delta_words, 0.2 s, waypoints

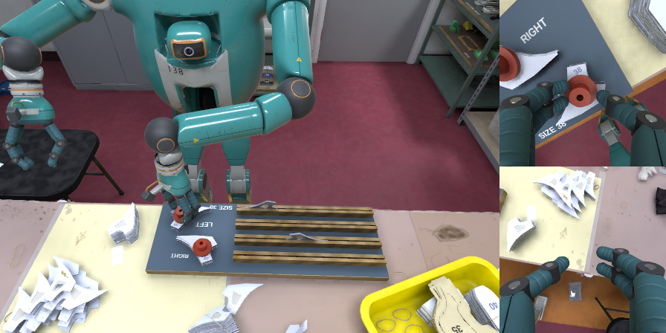R -496 528 500, -2 84 -54, -97 -14 -18, 33, tips 0 -26 145, 12 25 146, -12 25 147. L -183 655 447, -2 100 -8, -77 3 64, 34, tips 0 26 145, 12 -25 147, -12 -25 146. Base. Camera 716, -1 74 67, 100 1 0

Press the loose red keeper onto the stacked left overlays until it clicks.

R right 0 open 1t500500500i500500500m500500500 L down 1 open 1t500501501i500500500m500500500 B500500500
